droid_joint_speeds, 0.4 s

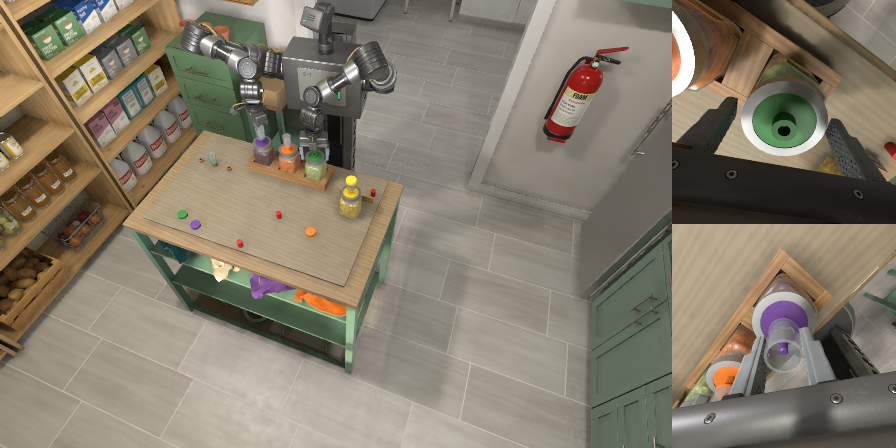R joints 136 31 -113 131 -66 30 53, 398 -204 203, 0 0 -100, -71 -71 0, 33. L joints 135 1 -126 114 -41 28 -148, 432 43 148, 0 0 -100, -18 98 0, 92. Torso joints 685. Base. Camera 1609 432 1341, -58 -15 -80, -24 97 -1

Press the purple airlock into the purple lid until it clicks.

[0.00, 0.00, 0.00, 0.00, 0.00, 0.00, 0.00, 0.57, 0.01, 0.00, 0.00, 0.00, 0.00, 0.00, 0.00, 0.16, 0.000, 0.000, 0.000, 0.000]
